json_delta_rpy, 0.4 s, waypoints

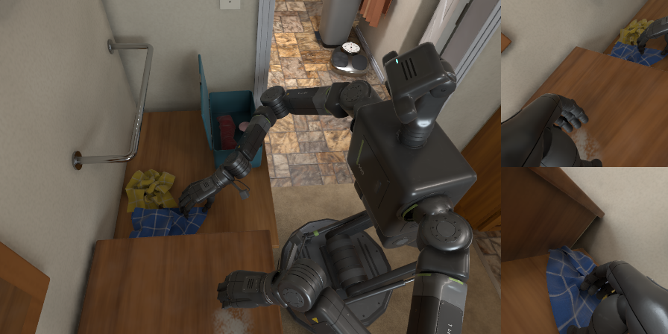R 584 -140 28, 35 11 -93, 89 26 37, 54, tips 15 12 124, 21 81 125, 4 82 125, -13 82 121, -28 84 109. L 488 213 223, 0 0 -100, -90 43 0, 55, tips 15 -12 124, 21 -82 125, 4 -82 125, -12 -82 121, -27 -84 109. Base. Camera 551 433 1021, -15 -58 -80, -98 21 3

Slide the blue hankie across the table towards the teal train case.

{"right": {"position": {"x": -33.7, "y": -1.6, "z": -4.8}, "rotation": {"roll": -1.2, "pitch": 3.3, "yaw": 2.5}, "grip": 0.62, "thumb": {"thumb_x": 1.0, "thumb_y": -6.0, "thumb_z": 0.0}, "index": {"index_x": 0.0, "index_y": 0.2, "index_z": 0.0}, "middle": {"middle_x": 0.0, "middle_y": 0.1, "middle_z": 0.0}, "ring": {"ring_x": 0.0, "ring_y": 0.2, "ring_z": 0.0}, "little": {"little_x": 0.1, "little_y": 0.2, "little_z": 0.0}}, "left": {"position": {"x": 0.1, "y": 0.0, "z": 0.0}, "thumb": {"thumb_x": 0.0, "thumb_y": -0.2, "thumb_z": 0.0}, "index": {"index_x": 0.0, "index_y": -0.6, "index_z": 0.0}, "ring": {"ring_x": 0.0, "ring_y": -0.1, "ring_z": 0.0}, "little": {"little_x": 0.0, "little_y": -0.1, "little_z": 0.0}}, "base": {"forward": -0.1, "left": 0.0, "turn_left": 0.0}}
